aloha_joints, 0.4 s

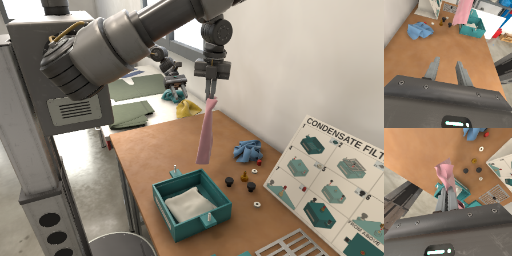R joints 120 20 -111 115 -68 26 -50, 451 -136 1146, -7 1 -100, 81 -58 -6, 3. L joints 76 60 -99 97 -30 38 46, 497 240 1008, -1 -87 -50, -100 1 0, 40. Torso joints 831. Base. Camera 81 -813 1454, 36 80 -48, 91 -41 0
[1.322, 1.039, -1.733, 1.687, -0.524, 0.665, 0.808, 0.36, 2.101, 0.343, -1.937, 2.003, -1.190, 0.445, -0.878, 0.03, 0.831, 0.000, 0.000, 0.000]

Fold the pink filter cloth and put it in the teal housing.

[1.323, 1.039, -1.733, 1.687, -0.524, 0.665, 0.808, 0.36, 2.127, 0.449, -1.962, 2.099, -1.193, 0.446, -1.120, 0.03, 0.831, 0.000, 0.000, 0.000]
